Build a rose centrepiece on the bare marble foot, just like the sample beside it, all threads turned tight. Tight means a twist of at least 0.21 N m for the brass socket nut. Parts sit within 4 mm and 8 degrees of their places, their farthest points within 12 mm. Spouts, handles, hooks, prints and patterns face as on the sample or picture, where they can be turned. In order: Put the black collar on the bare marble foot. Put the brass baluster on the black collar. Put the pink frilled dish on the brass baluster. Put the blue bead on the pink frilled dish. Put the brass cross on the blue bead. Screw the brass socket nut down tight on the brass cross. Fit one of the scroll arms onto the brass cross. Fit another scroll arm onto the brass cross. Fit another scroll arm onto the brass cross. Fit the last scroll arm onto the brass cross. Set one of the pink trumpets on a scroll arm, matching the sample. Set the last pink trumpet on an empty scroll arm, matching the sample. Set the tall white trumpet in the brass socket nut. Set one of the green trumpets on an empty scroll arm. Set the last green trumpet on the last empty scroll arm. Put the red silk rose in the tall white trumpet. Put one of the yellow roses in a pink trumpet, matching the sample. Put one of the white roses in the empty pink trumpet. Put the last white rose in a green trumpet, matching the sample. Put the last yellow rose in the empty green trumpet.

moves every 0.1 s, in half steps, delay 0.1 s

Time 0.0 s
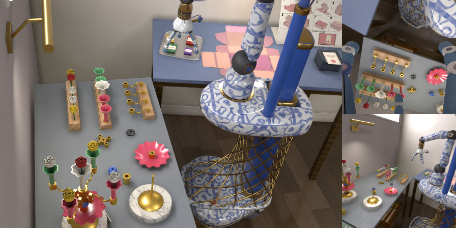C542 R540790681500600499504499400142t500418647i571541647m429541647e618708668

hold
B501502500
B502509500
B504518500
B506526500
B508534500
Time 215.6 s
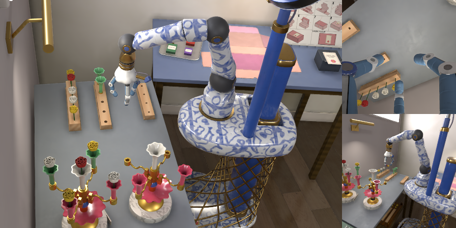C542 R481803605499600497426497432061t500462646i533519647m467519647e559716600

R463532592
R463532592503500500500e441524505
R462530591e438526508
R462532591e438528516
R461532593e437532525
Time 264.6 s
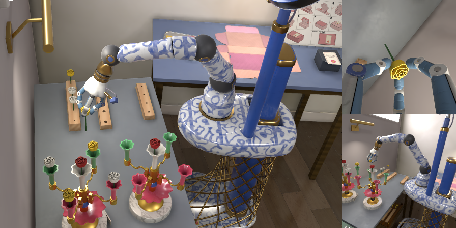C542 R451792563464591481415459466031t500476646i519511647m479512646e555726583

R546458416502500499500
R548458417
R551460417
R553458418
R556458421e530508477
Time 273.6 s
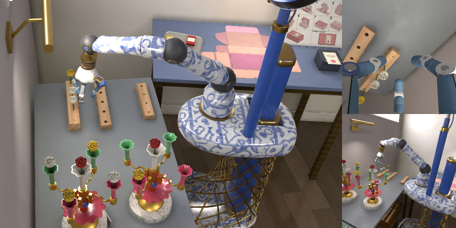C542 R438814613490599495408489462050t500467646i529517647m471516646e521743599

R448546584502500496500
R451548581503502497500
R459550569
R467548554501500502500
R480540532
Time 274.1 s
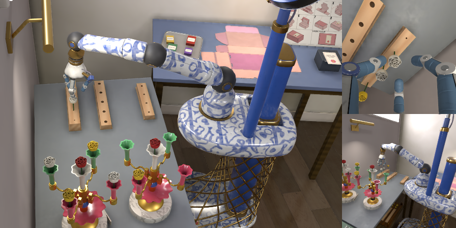C542 R425829636494600497408494462050t500467646i529517647m471516646e507760615

R490530513
R497516503
R498504501500500500500
R500500500
hold
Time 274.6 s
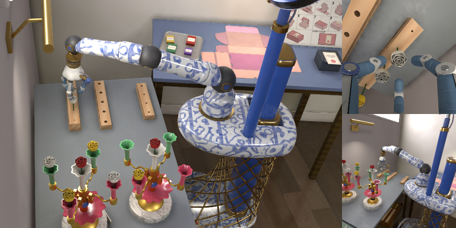C542 R424833638494600497408493462050t500467646i529517647m471516646e505763617

hold
R500508500
R500522500
R502532499
R499536498
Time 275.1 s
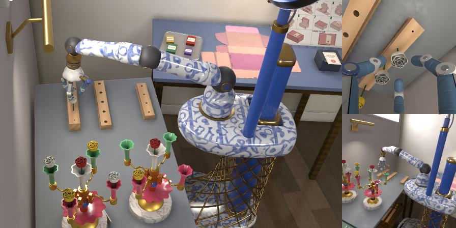C542 R424837638494600497408493462050t500467646i529517647m471516646e505765616

R499532498
R500526500
R500514500
hold
hold
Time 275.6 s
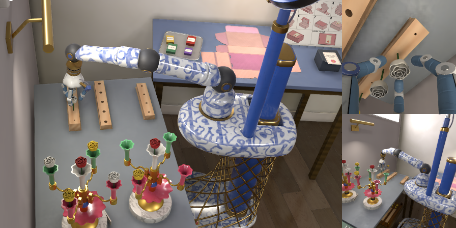C542 R423843637494600497408493462050t500467646i528517647m471516646e504767616

Rt500502500i498498500m502499500
Rt500504500i496497500m504498500
Rt500504500i496497500
Rt500504500i495498500m504498500
Rt500504500i495498500m504498500
Rt500504500i495498500m504498500
Rt500504500i496497500m504498500
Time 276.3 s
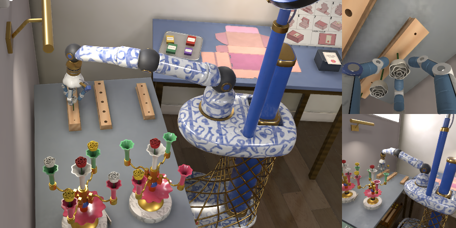C542 R423843637494600497408493462038t500473646i522513647m477514646e504767616

Rt500504500i496497500m504498500
Rt500504500i496497500m504498500
Rt500501500i499499500m500499500
Rt500503499i495497498m504497498
hold
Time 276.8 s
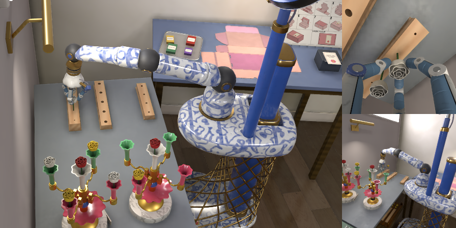C542 R423843637494600497408493462031t500476647i519511647m479512647e504767616

Rt500504498i494497497m506497498
Rt500504499i495497498
hold
hold
R500486500
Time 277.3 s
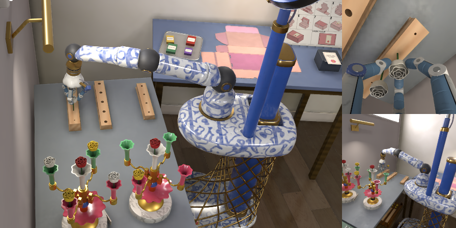C542 R423843637494600497408493462029t500476647i518511647m480511646e504767616

R500470500
R500458500e504488499
R500454500e504488499
R503452497e507482499
R509448492
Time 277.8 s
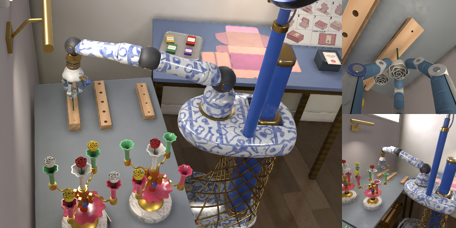C542 R424831637494600497408493462029t500476647i518510647m480511646e506763616

R520446483
R530448474
R543448464
R552448456
R564448448
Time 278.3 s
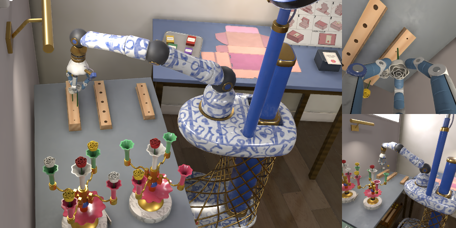C542 R435816628493600497408492462029t500476647i518510647m480511646e515748607

R571448442e567436443
R573452438502500499500
R575456436
R576458435
R576460435
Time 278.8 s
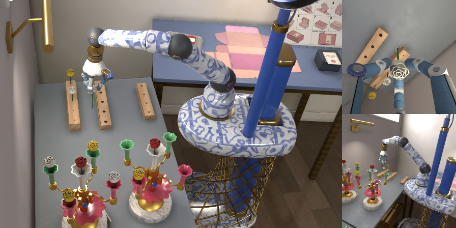C542 R453805613493600497408492462029t500476647i518510647m480511646e536731594

R578462434
R576464432e582462482
R575464431502500499500e581468487
R574462429e578468496
R574462429e574470503
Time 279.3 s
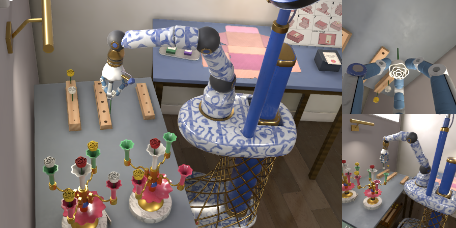C542 R474795594493600498408492462029t500476647i518510647m480511646e559719592

R571464429e567476508
R570464425e563480512
R569462423e557484514
R567462424e550488512
R564464424
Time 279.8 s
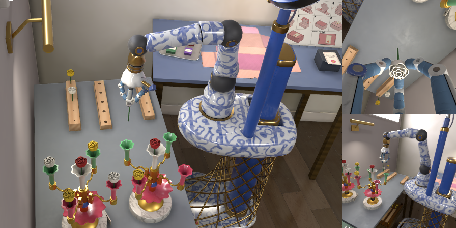C542 R493785574493600498408493462029t500476647i518510647m480511646e576714595

R563464423i496497499m503497499
R562464421
R562464421500500500500
R560464420e527508479
R559464418
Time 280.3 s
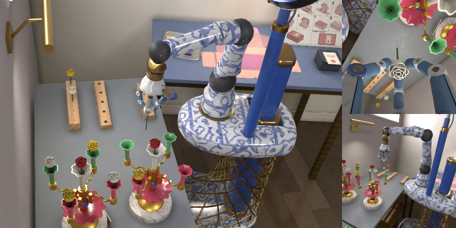C542 R510775553493600499408493462029t500476647i518510647m480511647e585714595

R558464417
R556466418
R556468418t500504498i497497498m505498498
R555470416
R556474415
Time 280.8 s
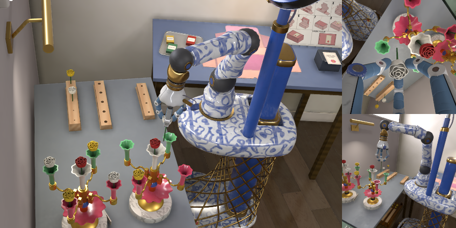C542 R527765529493600499408493462029t500477646i519510647m480511647e589719585

R553480418
R552486422500500500500e497536447
R544496434e497532453
R535506446e497526466
R526516459e500520476
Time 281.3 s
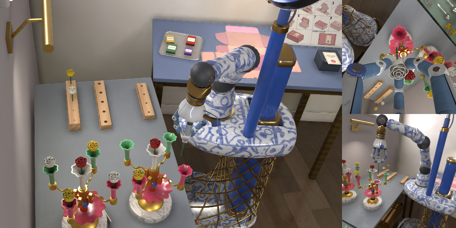C542 R540763509492600500408493462029t500477646i519510647m480511646e589727573

R519526470e507512484
R511528482
R505526493
R500516500
hold
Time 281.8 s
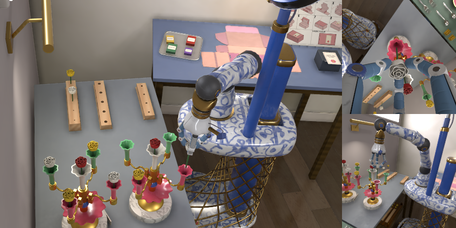C542 R543769505493600499408493462029t500477646i519510647m480511646e591729571

Ri495498498
hold
R498502501
R498512501t500503499i497498499m503498499
R498524501500500503500t500502499i497499499m502499499
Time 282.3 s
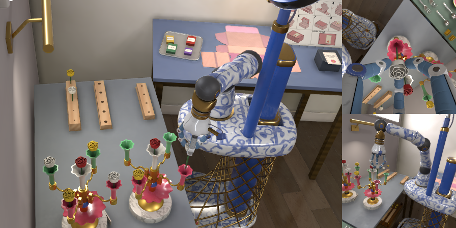C542 R542771506493600499408493462029t500477646i518510647m480511646e592729571

R500540503498500501500i498499499
R500552503t500502500
R498554501499500498500
R500550500499500498500t500501500
R500544500499500498500m502499500e513506497
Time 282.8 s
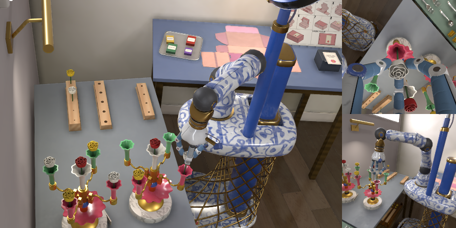C542 R542784506493600498408493462030t500477647i519511647m480512646e595729572

R502538499499500498500e512508495
R502530499499500498500e507504496
R503520500
R500510500
R500504500501500502500
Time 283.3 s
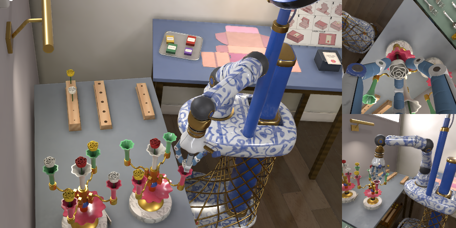C542 R543791506494600497408493462030t500476647i519511647m480512647e597730571

R500502500
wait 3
Rt500501500i499499500m501500500
Rt500499500i500500501m500499500
Ri501501500m499500500
Rt500498500i501501500m498501500
Rt500498500i502501499
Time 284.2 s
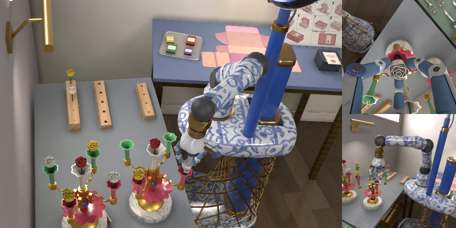C542 R543791506493600498408493462032t500475647i520511647m479512647e598730571

hold
Rt500501500i502501500
Rt500501500
Ri501501500
hold
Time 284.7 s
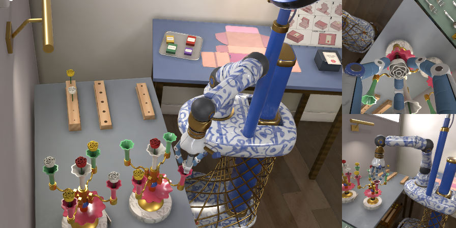C542 R543791506493600498408493462035t500474647i522513647m478513647e598730571

hold
hold
Rt500495500i504502500m496503500
Rt500491500i508505500m492505500
hold
hold
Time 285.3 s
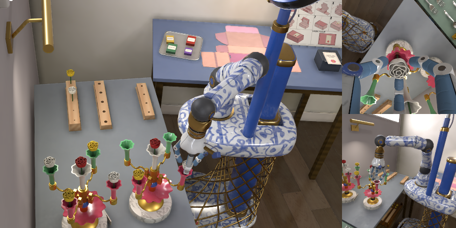C542 R543791506493600498408493462049t500467647i528516647m472516647e598730571

hold
Ri501500500
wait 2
R501484502
R501468502t500501500i499499500m502499500
R500456506
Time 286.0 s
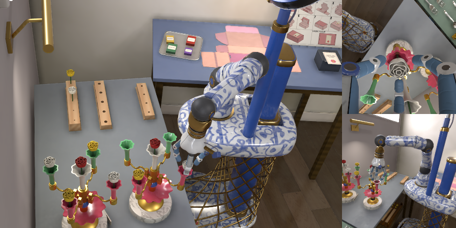C542 R543789506493600498408493462054t500465647i530517647m470518647e597729571

R498452510
R490458519
R482470531
R472480547
R464490562e500476534
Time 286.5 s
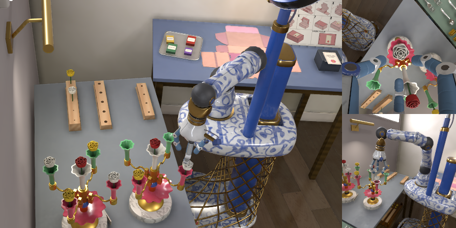C542 R540779511493600498408493462051t500466647i529517647m471517647e595725577

R456500577e501472541
R448508587501500502500e495470546
R445514589
R446518591e477466559
R446522591500500503500
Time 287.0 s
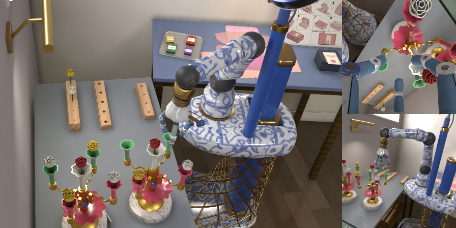C542 R525781536493600497408493462051t500466647i529517647m472517647e591716590

R445524589
R445526586
R445528586
R443528588501500502500
R442526586
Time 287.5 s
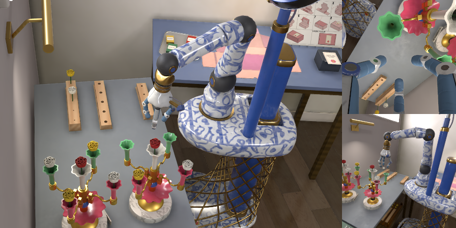C542 R511788558492600497408492462051t500466647i529517647m472517647e584711602

R441528585e477500504
R438528584e474504494
R438528582e468506488
R438528582500500503500e463508484
R435528581
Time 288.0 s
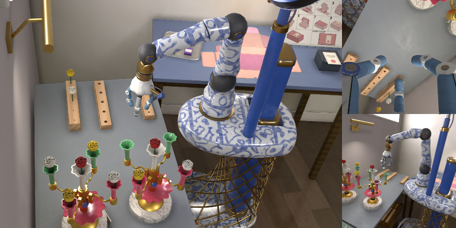C542 R493797583491600496408491462051t500466647i529517647m472517647e575712600

R434528580
R431528580
R431528580
R430528578
R429528577501500504500
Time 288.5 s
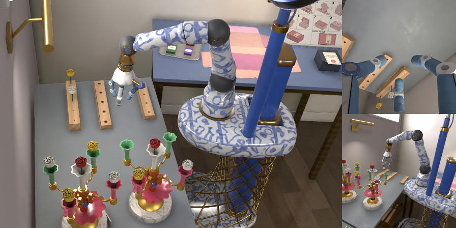C542 R476804602491600496408490462051t500466647i529517647m472517647e556718596

R427528575e423536500
R429526574e420542505
R426528571
R425528572500502503500
R425528572
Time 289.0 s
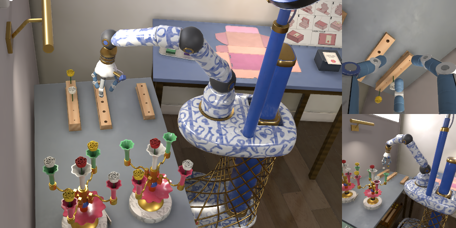C542 R456812623490599496408489462051t500466647i529517647m472517647e534730599

R423530571
R425532569500500503500
R427534568
R427536568
R427538565
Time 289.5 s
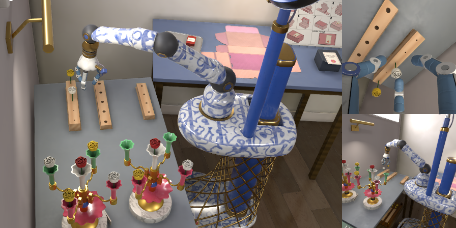C542 R435821642490599496408489462051t500466647i529517647m472517647e513748614

R438540553
R452540539500500506500
R468534522
R484526509
R493514501
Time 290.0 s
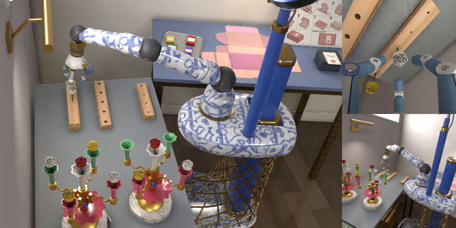C542 R422832654488599496408487462051t500466647i529517647m472517647e505763627

R497504500500500500500
hold
hold
R500510497
R497522497
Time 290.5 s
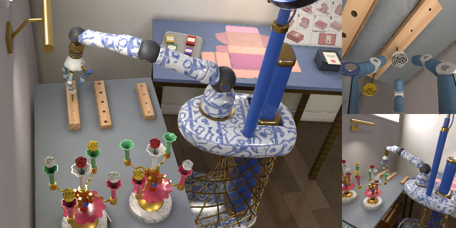C542 R421833654488599496408487462051t500466647i529517647m472517647e505764627

R496530498
R496534498e494520492
R496534498
R496526498
R498514501
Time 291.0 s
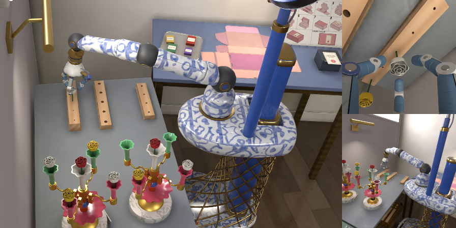C542 R420842653488599496408487462051t500466647i529517647m472517647e503769627

hold
hold
Rt500503500i497499500m503498500
Rt500506500i495498500m505497500
Ri495498500
Rt500506500i495497500m505497500
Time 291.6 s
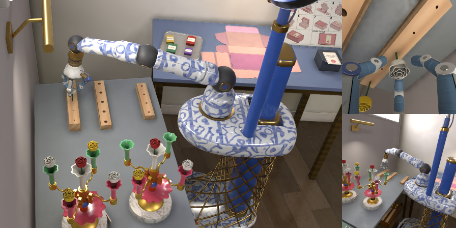C542 R420843653488599496408487462044t500470647i526515647m474515647e503769627

Rt500506500i496497500m505497500
Rt500506500i496497500m505497500
Rt500506500i495497500m505497500
Rt500503500i495497500m501499500
Rt500502499i498499499m503498498
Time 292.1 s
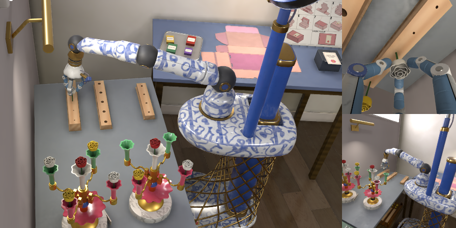C542 R420843653488599496408487462031t500477647i521512647m480512648e503769627

Rt500504498i496497498m507496497
hold
Ri496498498m506497498
Rm505497498
hold
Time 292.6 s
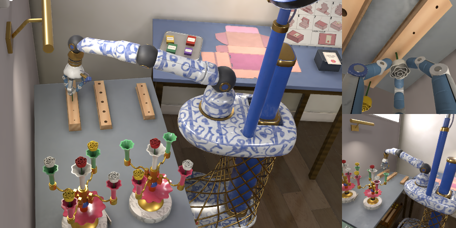C542 R420843653488599496408487462029t500478647i520512646m481511647e503769627

hold
R500486500
R500470500
R501460502
R503454500
R502450496
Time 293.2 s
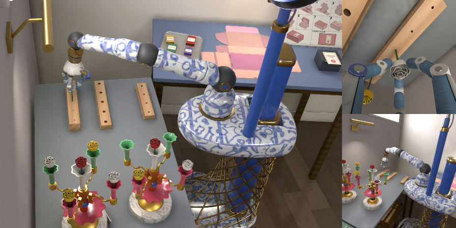C542 R420836653488599496408487462029t500478647i520512646m481511647e504766627

R503448492
R510448484
R516444473
R523444459
R528444447
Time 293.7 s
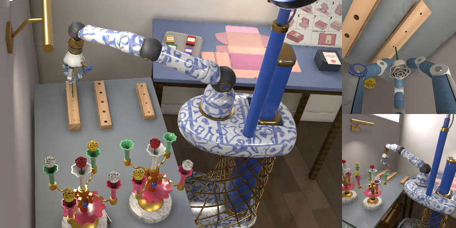C542 R423822648488599496408487462029t500478647i520512646m481511647e508756622

R536442435e534446442
R543442427499500498500e542448438
R546446421
R545450420500500497500
R546452419
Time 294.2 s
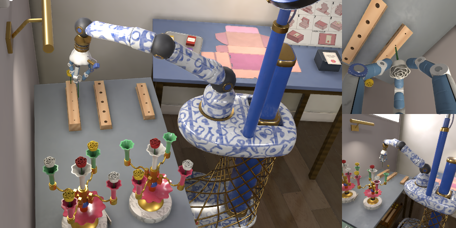C542 R435805627488599495408487462029t500478647i520512646m481511647e521740606

R546454416
R546456416497500497500
R548456417
R546456419e551474464
R546454419e548478467
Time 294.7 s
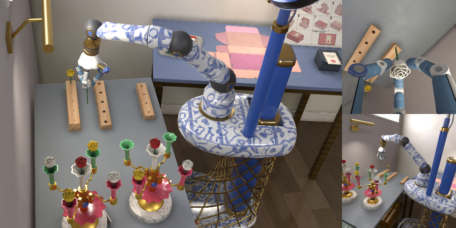C542 R447794607489599495408488462029t500478647i520512646m481511647e536730596

R546454416e548478473
R548456417
R548456417499500498500
R548456417
R545456417497500497500
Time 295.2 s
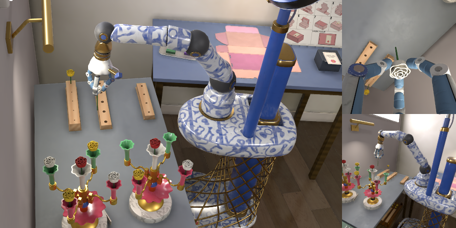C542 R461781581489599494408488462029t500478647i520512646m481511647e549724590

R545456417
R548458417e526500478
R548456417e523502478
R546456416e517504480
R545460417499500498500e512506480
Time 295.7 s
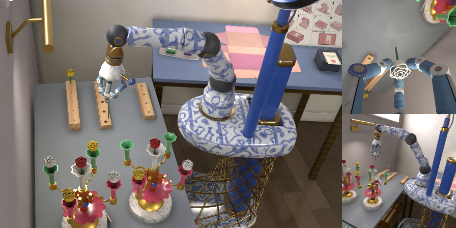C542 R474768558490599494408489462029t500478647i520512646m481511647e556724585

R548466414
R548474414i497497499m504497499
R543484424
R535498439497500497500
R526514454
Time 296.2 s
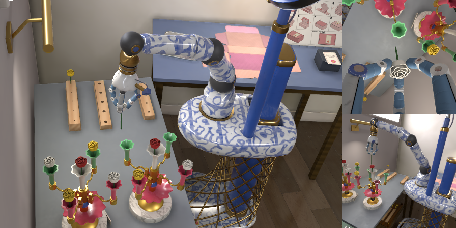C542 R485762539491599494408489462029t500478647i521511646m481511647e559727580

R518526469
R510530484
R503528495
R502516499
R500504500
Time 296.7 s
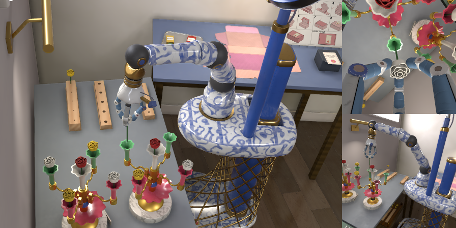C542 R489769533492599493408490462029t500478647i521511646m481511647e562727578

hold
hold
R498512501
R500528503501500502500t500503499i497499499m503497499
R501540502m502498499e518502490
